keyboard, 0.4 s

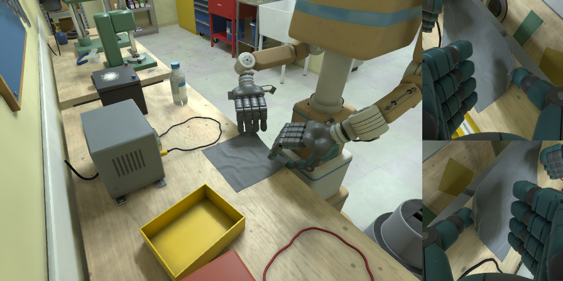R 123 575 783, 4 67 -74, -1 -74 -67, 53, tips 0 -41 181, 43 37 184, 14 37 184, -14 37 184, -43 37 184. L 216 575 619, -64 69 33, 63 72 -29, 53, tips 0 41 180, 43 -37 183, 14 -37 183, -14 -37 183, -43 -37 183. Camera 1514, -3 63 78, 100 6 0

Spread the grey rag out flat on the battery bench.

R> d1 f2 w1 x8 thumb 0 4 -1 index 0 -5 0 middle 0 -5 0 ring 0 -5 0 little 0 -5 0 L> d2 f2 x8 thumb 0 -4 0 index 0 6 0 middle 0 6 0 ring 0 6 0 little 0 6 0
